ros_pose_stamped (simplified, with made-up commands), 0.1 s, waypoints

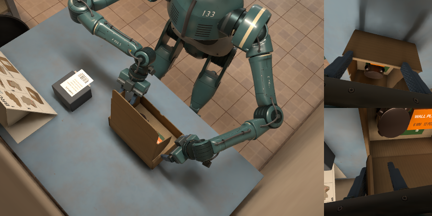R 473 -46 166, 54 -3 -84, 1 100 -3, 40. L 489 198 93, -10 -49 -87, 98 -20 0, 100. Base. Camera 965 318 1359, -42 -18 -89, -55 83 9
right_pose: {position: {x: 0.4728, y: -0.0455, z: 0.1660}, orientation: {x: 0.000, y: 0.960, z: -0.014, w: 0.281}}
right_gripper: {position: 0.0404}
left_pose: {position: {x: 0.4892, y: 0.1984, z: 0.0932}, orientation: {x: 0.749, y: 0.611, z: -0.200, w: 0.162}}
left_gripper: {position: 0.0997}
base: {forward: 0.0000, left: 0.0000, turn_left: 0.000}

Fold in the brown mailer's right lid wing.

right_pose: {position: {x: 0.4876, y: -0.0141, z: 0.1606}, orientation: {x: 0.093, y: 0.934, z: -0.045, w: 0.342}}
right_gripper: {position: 0.0399}
left_pose: {position: {x: 0.4885, y: 0.1985, z: 0.0754}, orientation: {x: 0.751, y: 0.614, z: -0.190, w: 0.155}}
left_gripper: {position: 0.0999}
